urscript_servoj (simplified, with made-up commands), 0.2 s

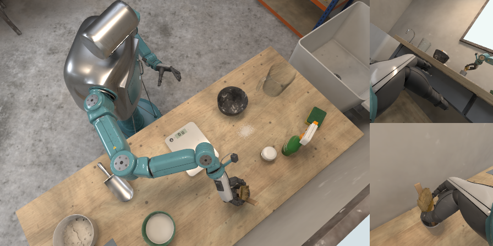R joints 117 55 -92 75 -131 75 -48, 714 -490 1078, 76 9 -64, 1 -99 -13, 29, tips 14 16 124, 15 75 125, 6 45 63. L joints -25 37 -28 123 19 28 64, 308 82 822, 30 -96 -1, -91 -28 -32, 96, tips 15 12 123, 21 -106 124, 4 -106 125. Torso joints 204. Camera 529 -597 1981, -7 36 -93, 99 16 -1
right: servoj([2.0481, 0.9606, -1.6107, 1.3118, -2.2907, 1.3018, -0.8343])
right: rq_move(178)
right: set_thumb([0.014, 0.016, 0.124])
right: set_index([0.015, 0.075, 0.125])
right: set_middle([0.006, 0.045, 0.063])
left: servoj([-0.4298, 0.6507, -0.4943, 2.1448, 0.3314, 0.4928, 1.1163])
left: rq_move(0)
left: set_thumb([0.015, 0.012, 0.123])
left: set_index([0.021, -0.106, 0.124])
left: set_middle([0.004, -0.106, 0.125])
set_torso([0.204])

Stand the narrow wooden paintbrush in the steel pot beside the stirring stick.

right: servoj([2.0391, 0.9724, -1.6549, 1.3107, -2.2481, 1.2597, -0.8039])
right: rq_move(219)
right: set_thumb([0.016, 0.036, 0.121])
right: set_index([0.017, 0.055, 0.121])
left: servoj([-0.4312, 0.6509, -0.4934, 2.1477, 0.3315, 0.4918, 1.1154])
